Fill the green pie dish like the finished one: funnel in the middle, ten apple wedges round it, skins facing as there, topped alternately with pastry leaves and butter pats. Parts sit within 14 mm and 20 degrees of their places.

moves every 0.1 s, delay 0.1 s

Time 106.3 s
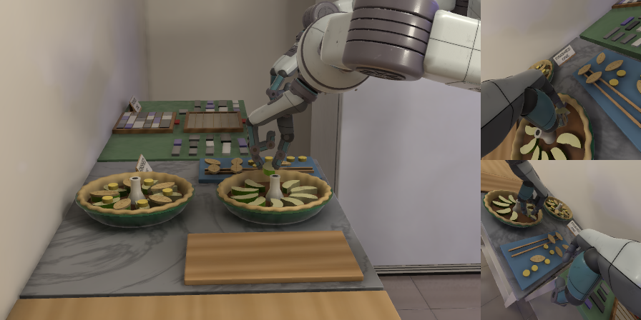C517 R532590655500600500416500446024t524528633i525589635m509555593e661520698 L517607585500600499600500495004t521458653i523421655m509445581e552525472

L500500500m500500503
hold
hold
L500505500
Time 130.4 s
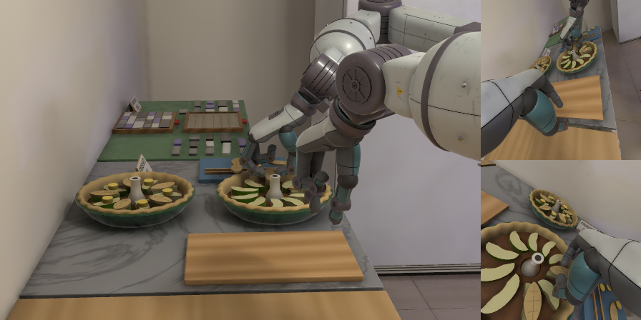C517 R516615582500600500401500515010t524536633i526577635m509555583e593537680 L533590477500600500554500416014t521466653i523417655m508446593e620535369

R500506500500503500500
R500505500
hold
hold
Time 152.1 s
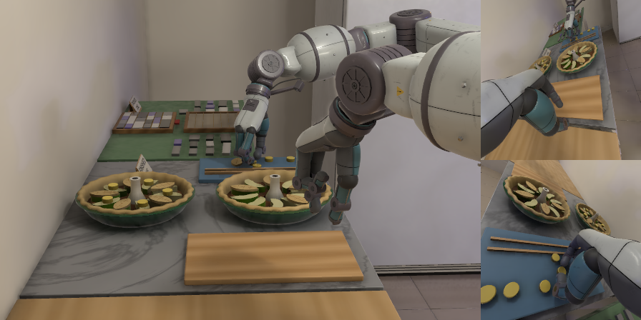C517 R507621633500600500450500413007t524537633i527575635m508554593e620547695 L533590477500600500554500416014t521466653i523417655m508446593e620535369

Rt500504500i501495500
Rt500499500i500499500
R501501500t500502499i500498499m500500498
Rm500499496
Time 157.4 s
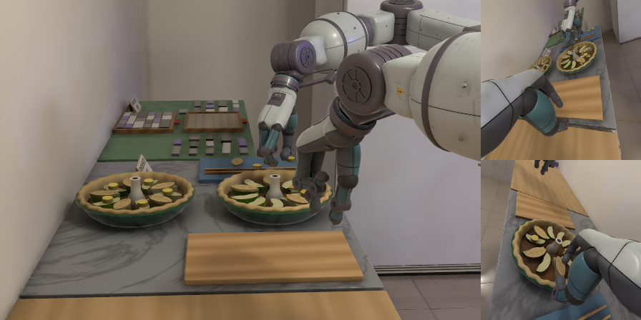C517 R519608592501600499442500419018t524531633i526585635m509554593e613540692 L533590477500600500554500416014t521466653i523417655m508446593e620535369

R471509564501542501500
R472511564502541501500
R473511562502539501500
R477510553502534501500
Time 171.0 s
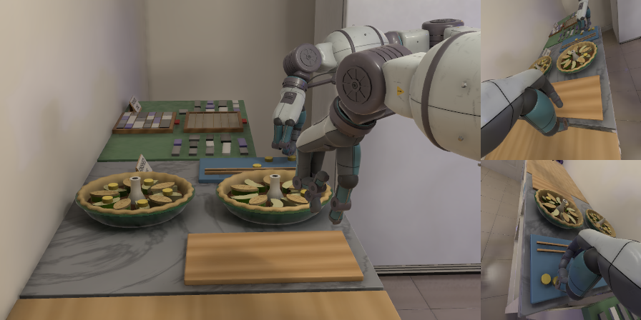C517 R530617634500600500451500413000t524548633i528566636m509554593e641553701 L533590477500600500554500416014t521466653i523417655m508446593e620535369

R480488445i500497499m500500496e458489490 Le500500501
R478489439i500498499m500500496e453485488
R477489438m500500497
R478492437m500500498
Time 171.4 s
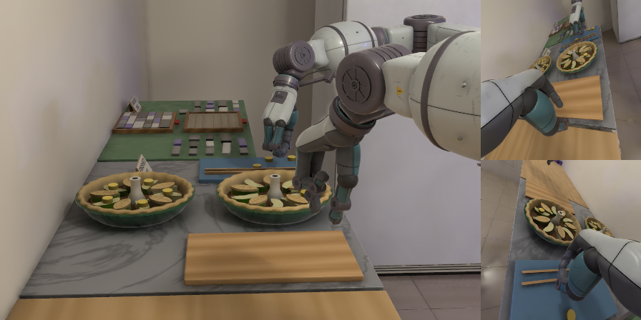C517 R523612616500600500451501413000t524548633i528565635m509554588e628549698 L533590477500600500554500416014t521466653i523417655m508446593e620535369

R478494437m500500499
R478496438e449488475
R477498438e448486471
R478500438e450488468
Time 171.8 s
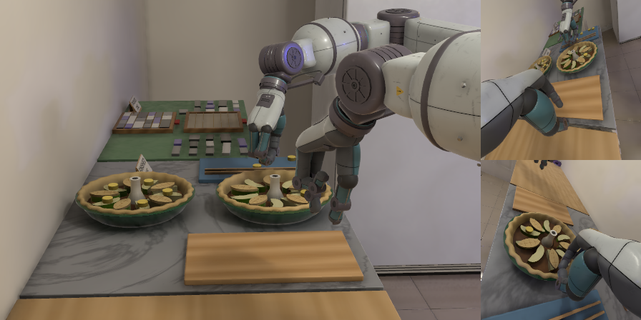C517 R513610588501600501451501413000t524548633i528565635m509554586e601543686 L533590477500600500554500416014t521466653i523417655m508446593e620535369

R479501441e453493467
R481501449499499501500i500499499e460493469
R485502459
R490502472
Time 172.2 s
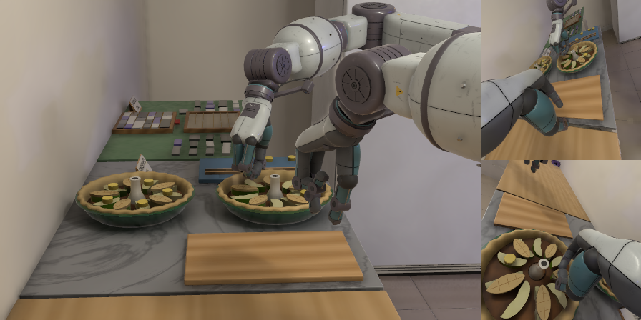C517 R504610565501600500451501413000t524548633i528565635m509554586e584540673 L533590477500600500554500416014t521466653i523417655m508446593e620535369

R494503483
hold
R499500498
hold
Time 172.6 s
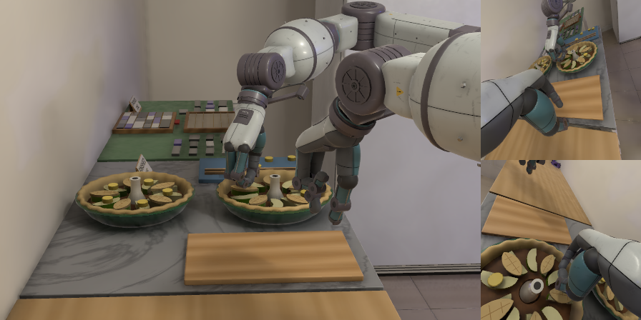C517 R502610559500600500451500413000t524548633i528565635m509554586e581540670 L533590477500600500554500416014t521466653i523417655m508446593e620535369

hold
hold
R501501506t500500499i500501500
R502501512t500493501i499509500m500500503
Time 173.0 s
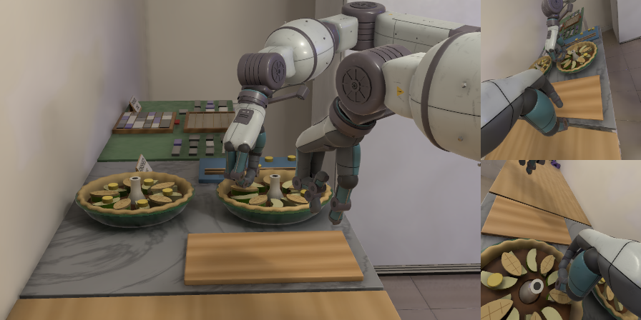C517 R502610559500600500451500413000t524548633i528565635m509554586e581540670 L533590477500600500554500416014t521466653i523417655m508446593e620535369

R504501524t500486502i498517500m500501504
R506500534t500484500i498518500m500502504e522502519
R508501548t500489500m500500505e532504526
R510501557t500496499i499504500e538508529
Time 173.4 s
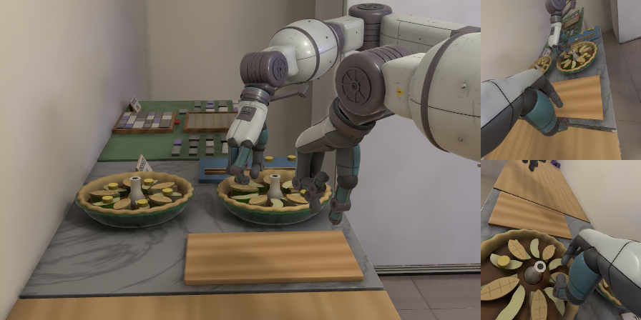C517 R504610572500600500451500413017t524532634i526584635m509555591e590542678 L533590477500600500554500416014t521466653i523417655m508446593e620535369

R511503564m500499502e544510531
R511502565e544510528
R511501565501501500500e542508524
R512503565e543510522
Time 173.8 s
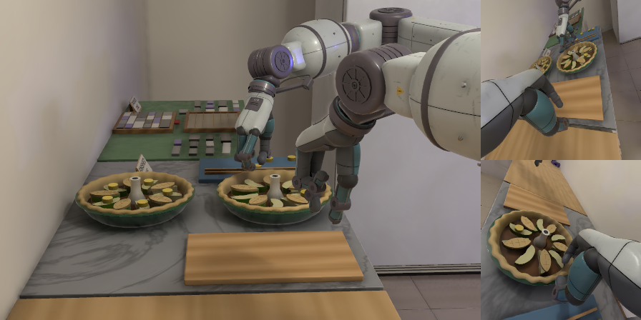C517 R509611595499600499451499413018t524532633i525585635m509555593e603545687 L533590477500600500554501416014t521466653i523417655m508446593e620535369

R511502565e541509519
R511502564500500499500e538507516
R511504563
R511504561
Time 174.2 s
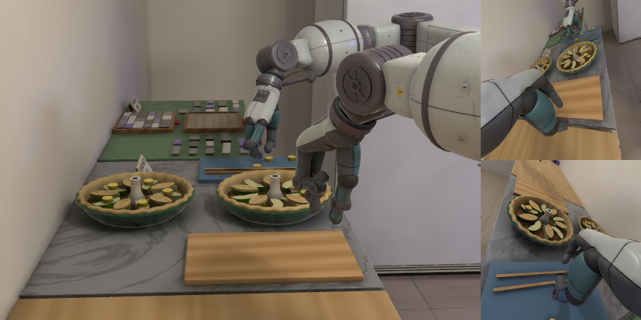C517 R514613624499600500451499413018t524532633i525585635m509555593e624549697 L533590477500600500554500416014t521466653i523417655m508446593e620535369

R509503553
R507502543
R505502529
R503502518
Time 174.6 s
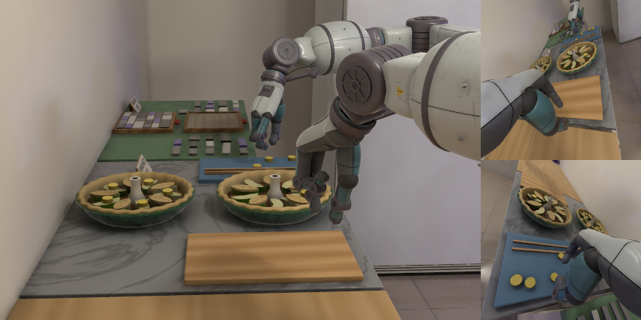C517 R518614642500600500451499413018t524532633i525585635m509554593e633552699 L533590477500600500554500416014t521466653i523417655m508446593e620535369

R501501508
hold
hold
hold
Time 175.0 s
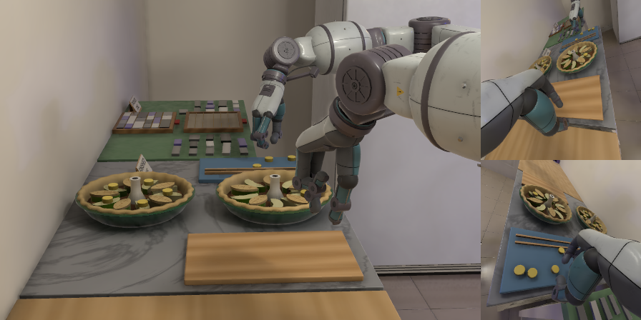C517 R518614644500600500451500413018t524532633i525585635m509554593e634552699 L533590477500600500554500416014t521466653i523417655m508446593e620535369

R500506498
R500512496
R500516493
R500516491
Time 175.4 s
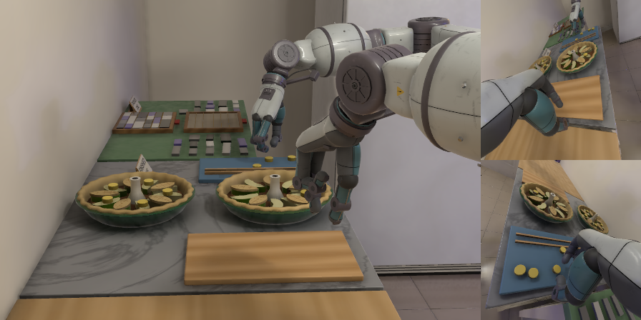C517 R518617643500600500451500413018t524532633i525585635m509554593e634552699 L533590477500600500554500416014t521466653i523417655m508446593e620535369

R500514492
R500512495
R500508498
R500506500
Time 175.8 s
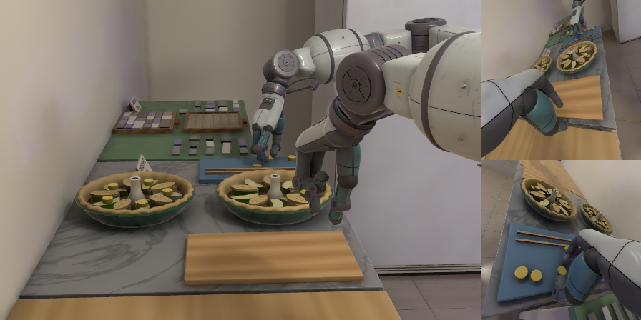C517 R518623640500600500451500413018t524532633i525585635m509554593e632553699 L533590477500600500554500416014t521466653i523417655m508446593e620535369

R500504500
R501504500
hold
hold
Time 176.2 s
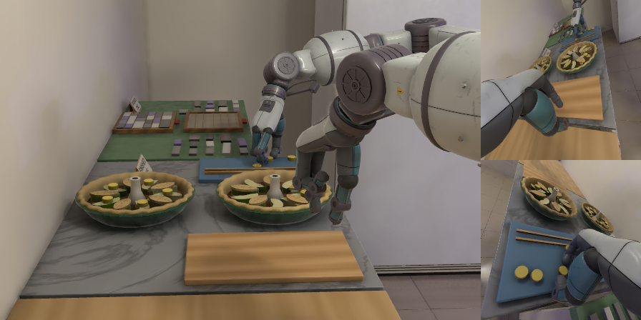C517 R518624640500600500451500413017t524532633i526584634m509554593e632553699 L533590477500600500554500416014t521466653i523417655m508446593e620535369

hold
R500498501t500504500i500498501
R500494501t500505500i500496501
R500494501
Ri500495500
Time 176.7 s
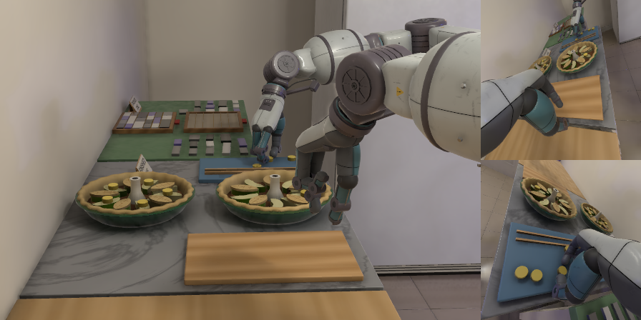C517 R518622640500600500451500413012t524536634i526581635m509554593e632553699 L533590477500600500554500416014t521466653i523417655m508446593e620535369

Rt500501500i500495500
Rt500501500i501495500
Rt500502500i501495500
Rt500503500i500495500
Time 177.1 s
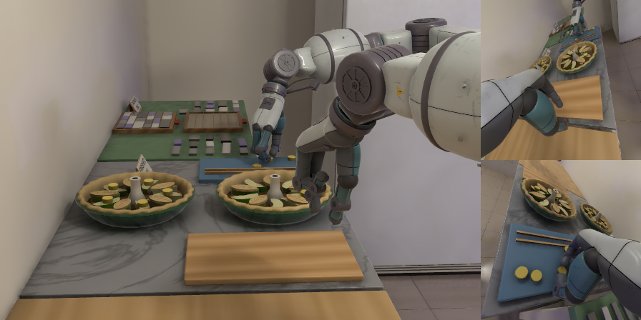C517 R518622640500600500451500413007t524538634i527575636m509554593e632553699 L533590477500600500554500416014t521466653i523417655m508446593e620535369

Rt500504500i500495500
Rt500500499i500499499
Rt501502498i501498498m500500498
R500500500m500499496
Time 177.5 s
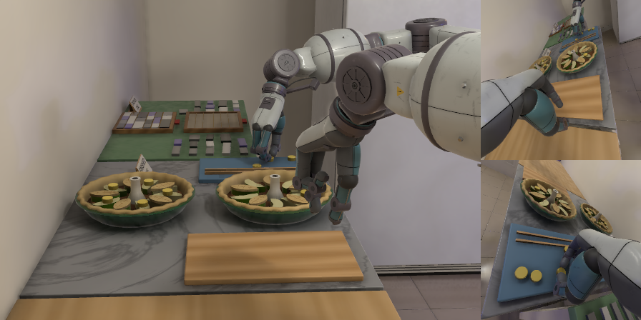C517 R518622640500600500451500413005t524538633i527573635m509555593e632553699 L533590477500600500554500416014t521466653i523417655m508446593e620535369

R500497500t500503499i500497499
R500494499m500500496
R499492495m500500496
R498490489e494495499
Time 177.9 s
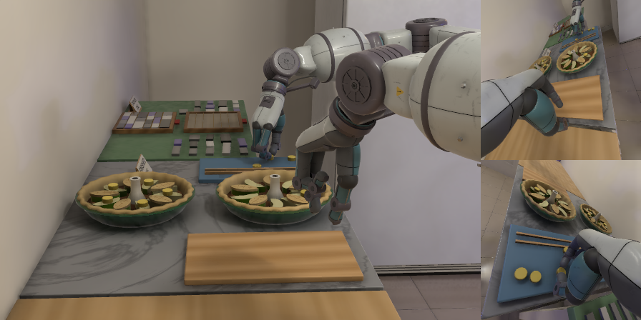C517 R518620640500600500451500413005t524538633i527573636m509554587e632553699 L533590477500600500554500416014t521466653i523417655m508446593e620535369

R496489478m500501497e488494497
R493488467e483493495
R491489453e474494492
R489488445e470492490
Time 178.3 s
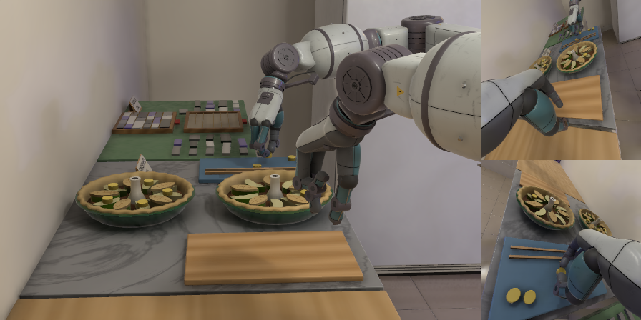C517 R515615627500600500450500413005t524538633i527573636m509555584e626550697 L533590477500600500554500416014t521466653i523417655m508446593e620535369

R489489439e465491487
R488489438e462491484
R489492437e460489482
R488494438
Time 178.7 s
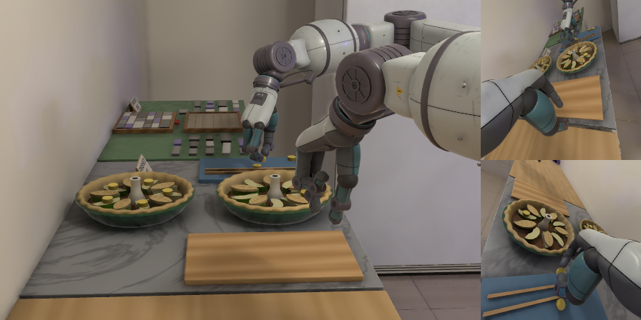C517 R511611606500600501451501413005t524538633i527573636m509555584e615547693 L533590477500600500554500416014t521466653i523417655m508446593e620535369

R488496438
R488498438
R489500439e458489472
R489501442 Le501497500
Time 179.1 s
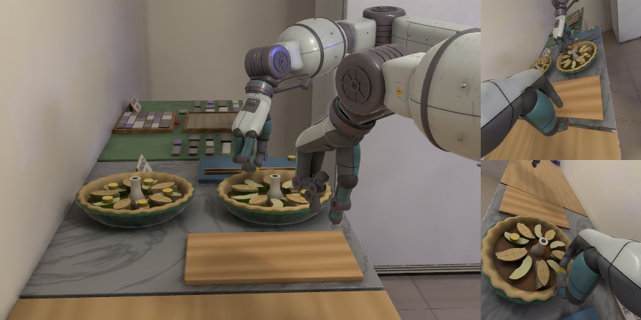C517 R505610578501600500451501413005t524538633i527573636m509555584e593543681 L533590477500600500554500416014t521466653i523417655m508446593e620536369

R491501449
R493501459
R495503473
R496502483
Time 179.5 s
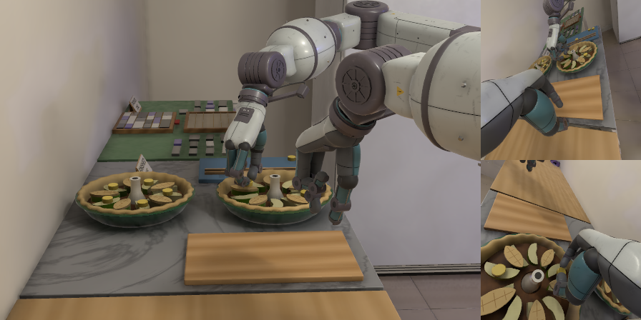C517 R502611561500600501451501413005t524538633i527573636m509555584e582540671 L533590477500600500554500416014t521466653i523417655m508446593e620535369

hold
R500500498
hold
hold
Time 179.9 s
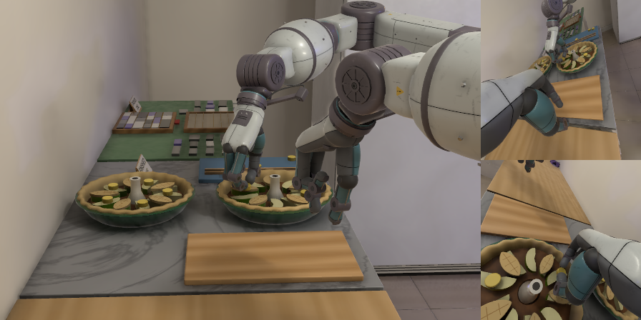C517 R501611559500600500451500413005t524538633i527573636m509555584e580540670 L533590477500600500554500416014t521466653i523417655m508446593e620535369

hold
R498506499
R497511498
R497513498
R498509499
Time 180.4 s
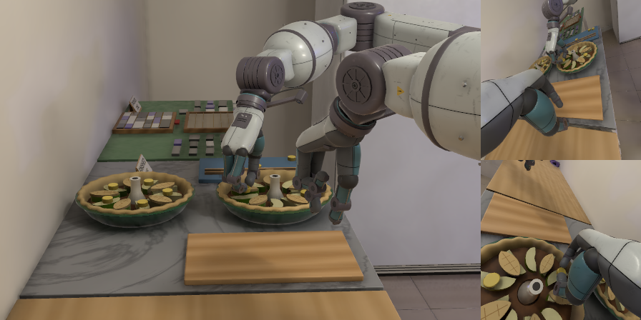C517 R501614558500600500451500413005t524538633i527573636m509555584e579541669 L533590477500600500554500416014t521466653i523417655m508446593e620535369

R500504500
hold
hold
hold
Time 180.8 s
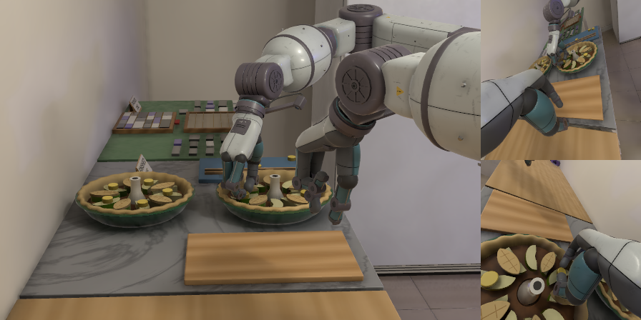C517 R501615558500600500451500413005t524538633i527573636m509555584e579542669 L533590477500600500554500416014t521466653i523417655m508446593e620535369

hold
Rt500502499i500498499
R500499500t500499500i500499500
Ri500501500
Rt500499500
Rt500498500i499504500m500500502
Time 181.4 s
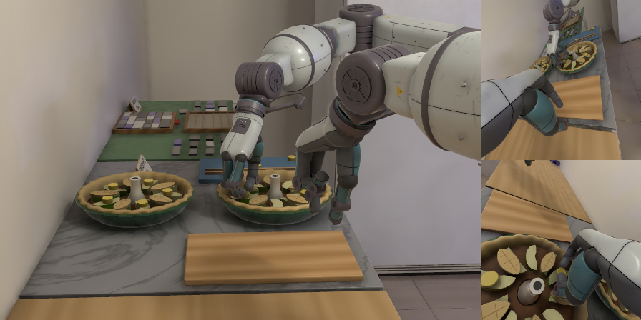C517 R500615558500600500451500413006t524538633i527573636m509555584e579542669 L533590477500600500554500416014t521466653i523417655m508446593e620535369

Rt500495500i499508500m500499505
Rt500494500i499509499m500499506
Rt500497500i499506500m500500505
R500497500t501500500m500500503
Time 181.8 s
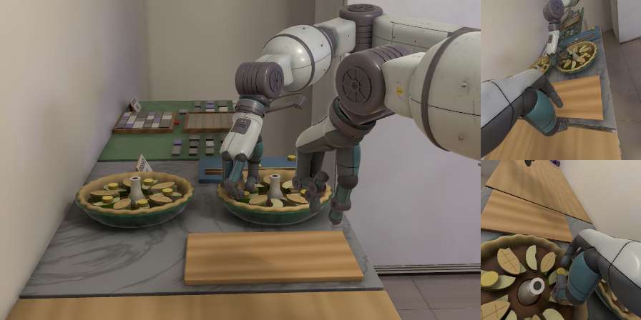C517 R500615558500600500451500413015t524533633i526582635m509554590e579542669 L533590477500600500554500416014t521466653i523417655m508446593e620535369

R500495501m500500502
R502493505t500501500
R505494512500501500500
R510494523500503500500m500500501e520497518
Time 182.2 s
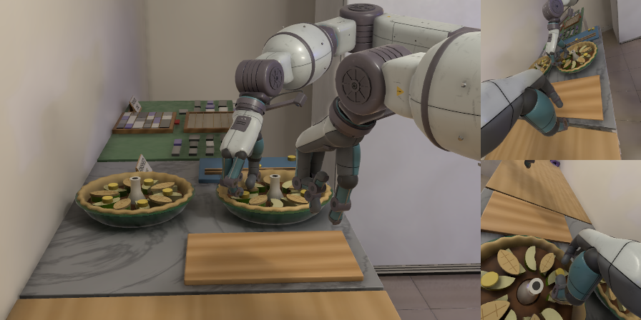C517 R501613559500600500451500413015t524533633i526583636m509554592e580541670 L533590477500600500554500416014t521466653i523417655m508446593e620535369

R516496535500504499500e529497525
R522497548500505499500e542502533
R526498558500507500500e552507538
R528499564500508500500e560510539
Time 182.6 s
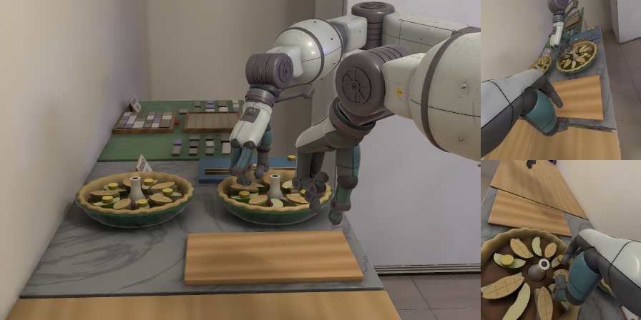C517 R508611574500600500445500416015t524534633i526583636m509554593e597542683 L533590477500600500554501416014t521466653i523417655m508446593e620534369

R530501566500508499500e563511537
R529501566501507499500
R530502566501507499500
R529502565501508500500
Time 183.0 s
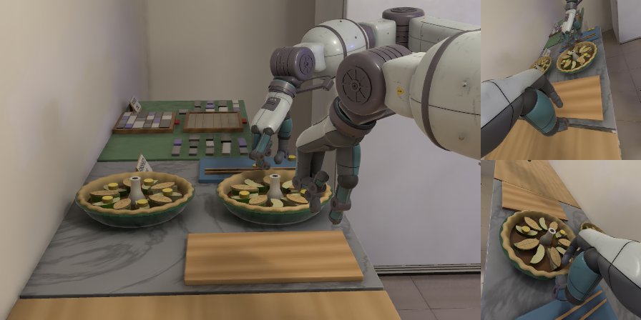C517 R520612600500600500437500423015t524534633i526583636m509554593e623548696 L533590477500600500554501416014t521466653i523417655m508446593e620534369

R529502566501508500500
R529502565501507499500
R528503562500507499500
R524504554500506499500
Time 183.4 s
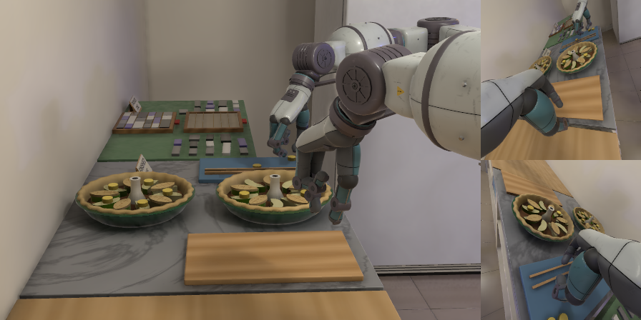C517 R533613626500600500429500430015t524534633i526583636m509554593e650554702 L533590477500600500554501416014t521466653i523417655m508446593e620534369

R519503544501505499500e540512502
R512502530501504499500e525510500
R507502518
R503500508
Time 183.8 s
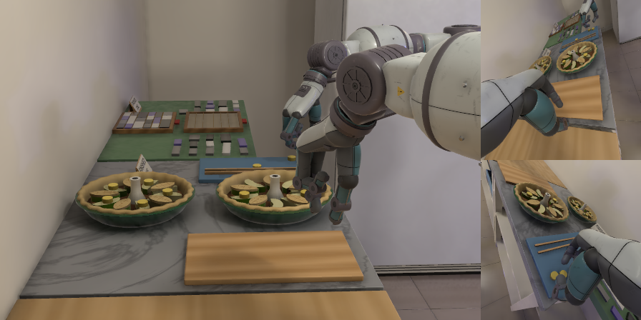C517 R540614642500600500424500435015t524534633i526583636m509554593e661558703 L533590477500600500554500416014t521466653i523417655m508446593e620535369

hold
hold
hold
R499505498t500498500i500502500
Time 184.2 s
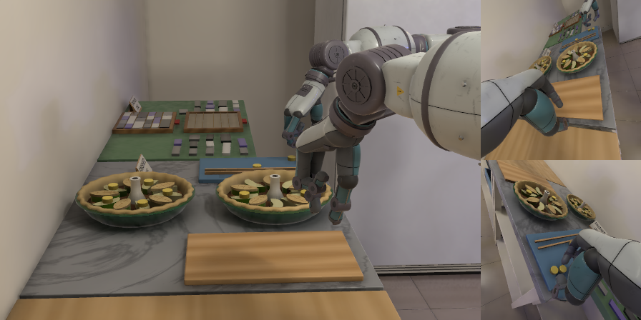C517 R541614644500600500424500435015t524534633i526583636m509554593e663558703 L533590477500600500554500416014t521466653i523417655m508446593e620534369

R499511497
R499515494
R500515493
R500513493
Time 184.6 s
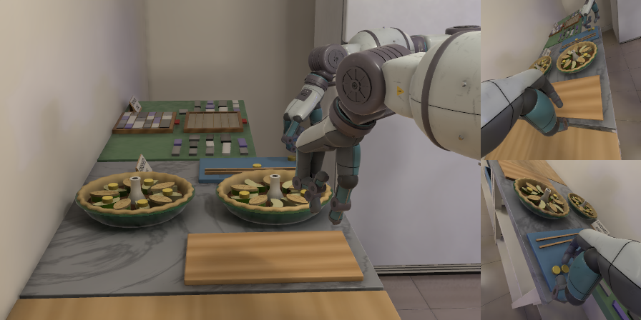C517 R540618642501600500424501435017t524532633i525585636m509554593e661558703 L533590477500600500554500416014t521466653i523417655m508446593e620534369

R500509495
R500505497
hold
hold
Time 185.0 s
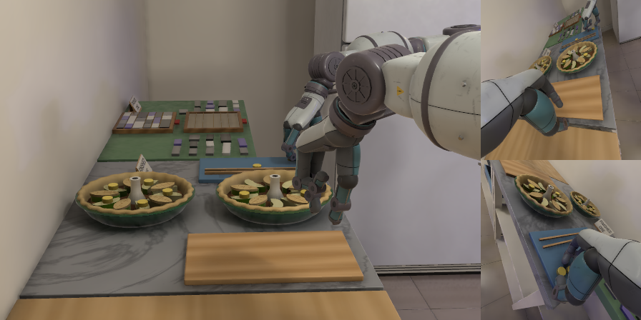C517 R540622640501600500424501435017t524532633i525585636m509554593e661557703 L533590477500600500554500416014t521466653i523417655m508446593e620534369

hold
R500499501t500503500i500496500
Rt500505500i500494500
hold
Ri501494500
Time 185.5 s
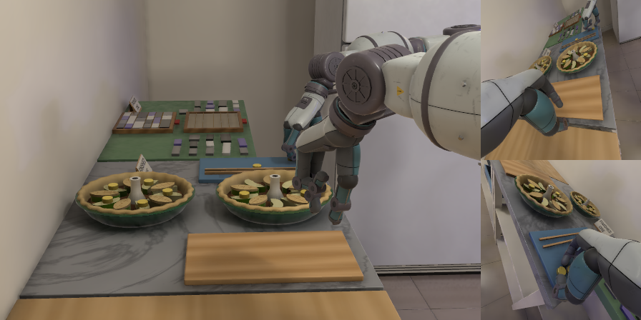C517 R540622640500600500424501435011t524536633i526580636m509554593e661557703 L533590477500600500554500416014t521466653i523417655m508446593e620534369

Ri501494500
Rt500501500i501494500
Rt500502500i501494500
Rt500503500i500494500
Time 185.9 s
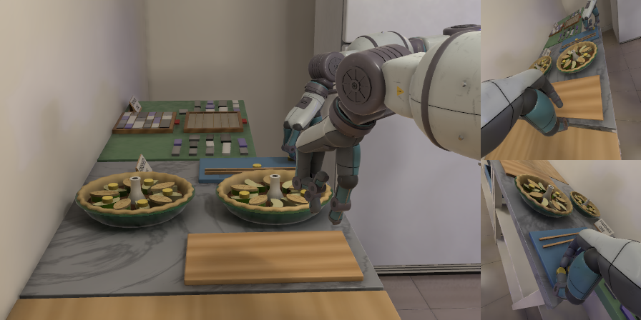C517 R540622640500600500424501435005t524538633i527572636m509554593e661557703 L533590477500600500554500416014t521466653i523417655m508446593e620534369

Rt500501500i500497500
Rt500502499i500498498m500500499
Rm500500496
Rt501505498i501496498
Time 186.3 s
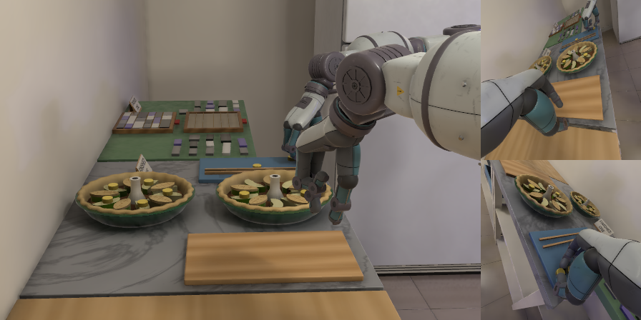C517 R540622640500600500424501435005t524538634i527571636m509554592e661557703 L533590477500600500554500416014t521466653i523417655m508446593e620534369

R500498500m500500496
R500494499m500500496
R499491495500502501500
R498489488500504500500m500500497
